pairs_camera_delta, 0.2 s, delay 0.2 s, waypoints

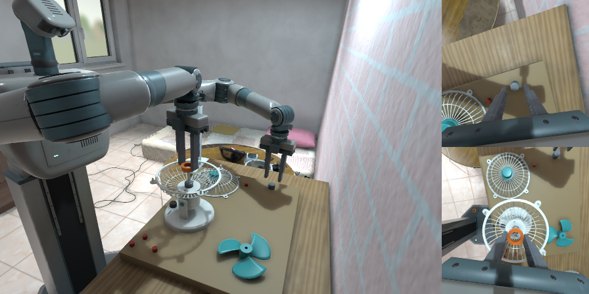R -103 52 790, -3 91 41, 79 28 -55, 44. L 214 120 1027, -3 91 41, 87 23 -44, 46. Base. Camera 611, 3 -91 -41

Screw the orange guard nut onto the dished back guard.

R: position x=+0 y=+30 z=+13 rotation rx=-0.1 ry=+0.3 rz=+0.1 grip=-10 | L: position x=+0 y=+0 z=+0 | base forward=-1 left=+0 turn_left=+0.0
